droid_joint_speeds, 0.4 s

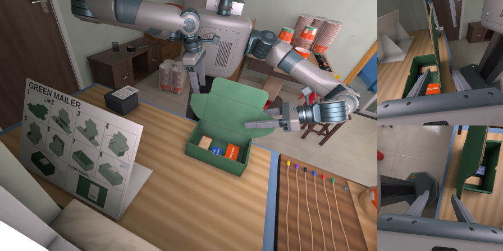R joints 108 35 -89 132 -69 71 19, 392 -43 206, -9 29 -95, 97 -20 -15, 70. L joints 62 59 -57 108 -50 73 -63, 506 175 170, -21 -82 -53, -97 24 0, 60. Torso joints 606. Base. Camera 1070 -40 585, -74 -3 -67, -15 98 13

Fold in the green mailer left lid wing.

[0.00, 0.00, 0.00, 0.00, 0.00, 0.00, 0.00, 0.45, 0.00, 0.00, 0.00, 0.01, -0.01, 0.00, 0.00, 0.85, 0.000, 0.000, 0.000, 0.000]
